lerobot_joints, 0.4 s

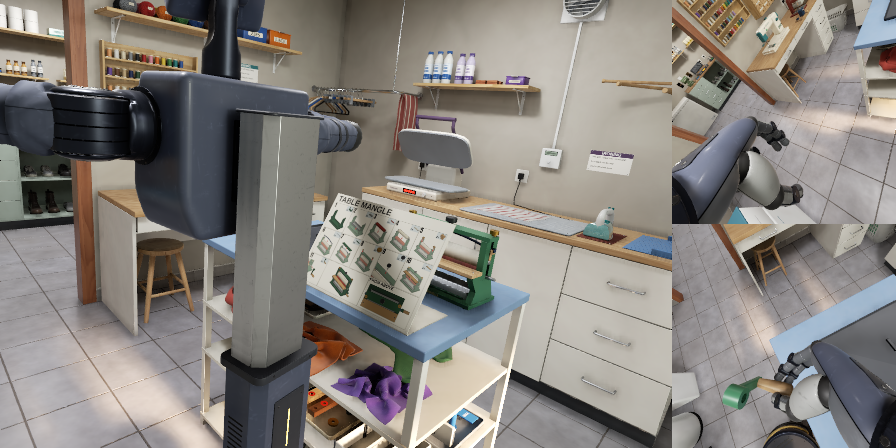R joints 79 80 -68 85 97 -75 73, 548 -470 318, 13 72 -69, 53 -63 -56, 13, tips 15 33 124, 23 61 125, 6 61 125, -10 43 56, -22 42 51. L joints 91 40 -76 65 97 -69 -22, 686 235 336, -1 0 -100, -71 71 0, 56, tips 15 -11 124, 23 -83 125, 7 -83 125, -10 -40 66, -21 -39 60. Torso joints 813. Base. Camera -617 530 499, 57 -79 -24, -79 -60 10
{"right_j1.pos": 78.9, "right_j2.pos": 80.5, "right_j3.pos": -67.6, "right_j4.pos": 84.7, "right_j5.pos": 96.9, "right_j6.pos": -75.0, "right_j7.pos": 73.4, "right_grip.pos": 13, "right_thumb_x.pos": 14.8, "right_thumb_y.pos": 33.0, "right_thumb_z.pos": 124.3, "right_index_x.pos": 23.3, "right_index_y.pos": 60.8, "right_index_z.pos": 125.4, "right_middle_x.pos": 5.6, "right_middle_y.pos": 60.9, "right_middle_z.pos": 124.8, "right_ring_x.pos": -10.1, "right_ring_y.pos": 43.4, "right_ring_z.pos": 55.6, "right_little_x.pos": -21.9, "right_little_y.pos": 41.9, "right_little_z.pos": 51.0, "left_j1.pos": 91.0, "left_j2.pos": 40.4, "left_j3.pos": -75.6, "left_j4.pos": 65.2, "left_j5.pos": 97.5, "left_j6.pos": -69.3, "left_j7.pos": -21.6, "left_grip.pos": 59, "left_thumb_x.pos": 15.3, "left_thumb_y.pos": -11.1, "left_thumb_z.pos": 124.4, "left_index_x.pos": 23.4, "left_index_y.pos": -82.5, "left_index_z.pos": 125.3, "left_middle_x.pos": 6.7, "left_middle_y.pos": -82.6, "left_middle_z.pos": 125.1, "left_ring_x.pos": -9.7, "left_ring_y.pos": -40.0, "left_ring_z.pos": 66.1, "left_little_x.pos": -21.2, "left_little_y.pos": -39.0, "left_little_z.pos": 59.6, "t1.pos": 812.8, "forward.pos": 0.0, "left.pos": 0.0, "turn_left.pos": 0.0}

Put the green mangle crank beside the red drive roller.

{"right_j1.pos": 78.8, "right_j2.pos": 81.0, "right_j3.pos": -67.6, "right_j4.pos": 85.2, "right_j5.pos": 97.0, "right_j6.pos": -74.8, "right_j7.pos": 73.5, "right_grip.pos": 0, "right_thumb_x.pos": 17.2, "right_thumb_y.pos": 53.7, "right_thumb_z.pos": 116.6, "right_index_x.pos": 21.6, "right_index_y.pos": 49.6, "right_index_z.pos": 121.6, "right_middle_x.pos": 5.4, "right_middle_y.pos": 52.2, "right_middle_z.pos": 121.1, "right_ring_x.pos": -10.2, "right_ring_y.pos": 43.7, "right_ring_z.pos": 55.3, "right_little_x.pos": -21.4, "right_little_y.pos": 41.4, "right_little_z.pos": 51.4, "left_j1.pos": 91.0, "left_j2.pos": 40.6, "left_j3.pos": -75.6, "left_j4.pos": 65.6, "left_j5.pos": 97.4, "left_j6.pos": -69.3, "left_j7.pos": -21.3, "left_grip.pos": 59, "left_thumb_x.pos": 15.2, "left_thumb_y.pos": -11.3, "left_thumb_z.pos": 124.4, "left_index_x.pos": 23.4, "left_index_y.pos": -82.4, "left_index_z.pos": 125.3, "left_middle_x.pos": 6.7, "left_middle_y.pos": -82.5, "left_middle_z.pos": 125.1, "left_ring_x.pos": -9.8, "left_ring_y.pos": -40.3, "left_ring_z.pos": 65.6, "left_little_x.pos": -20.9, "left_little_y.pos": -38.9, "left_little_z.pos": 59.7, "t1.pos": 812.8, "forward.pos": -89.1, "left.pos": 4.2, "turn_left.pos": -5.6}
